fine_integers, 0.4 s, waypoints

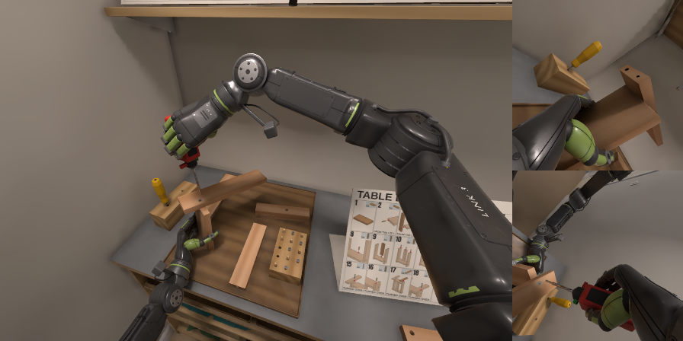R 553 45 376, 55 40 -73, -63 77 -6, 36, tips 16 22 124, 20 73 125, 4 72 127, -12 71 122, -27 69 109. L 559 40 82, 49 -87 9, -87 -49 -1, 82, tips 15 -2 124, 21 -108 124, 3 -90 126, -12 -94 122, -27 -102 104. Base. Head -13 38. Camera 109 -19 635, 77 -17 -61, -22 -98 0
55319,4513,37601,-8302,22578,2521,3581,1608,2167,12423,1998,7258,12544,426,7239,12653,-1249,7124,12152,-2743,6940,10943,55861,3979,8239,14878,-8842,16430,8232,1526,-152,12405,2102,-10755,12350,308,-9013,12639,-1239,-9368,12200,-2746,-10209,10361,0,0,0,-2222,6586

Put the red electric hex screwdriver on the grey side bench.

55761,3507,42095,-2931,23946,1350,2059,1202,6166,10823,1989,5049,11940,463,6103,12297,-1197,6487,12028,-2741,6630,10897,55840,4055,8159,14887,-8737,16402,6738,1373,-5558,11507,2020,-8355,12947,442,-7694,12375,-1217,-8521,12302,-2948,-9411,10760,5,3,1,-2222,6586
